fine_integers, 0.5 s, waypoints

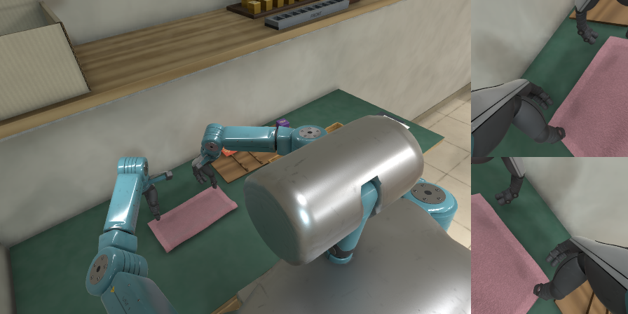R 646 -47 51, -26 -6 -96, 94 23 -27, 51, tips 15 14 125, 21 80 125, 4 80 126. L 632 155 52, -38 6 -92, -91 14 38, 51, tips 15 -14 124, 21 -80 125, 4 -80 125. Base. Camera -23 223 794, 65 -38 -66, -55 -84 -6
64564,-4693,5092,-18235,-23307,3151,5098,1497,1386,12452,2128,7973,12550,371,7994,12566,63201,15474,5168,18577,-21703,-4335,5100,1467,-1366,12422,2122,-7958,12512,378,-7973,12547,0,0,0

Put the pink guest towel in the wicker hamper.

63191,-4439,8591,-15747,-26430,1449,5856,1533,1042,12452,2133,8377,12549,369,8366,12566,63126,15281,9148,16956,-25177,-2066,5881,1511,-894,12424,2125,-8356,12513,375,-8367,12545,-2,-5,0
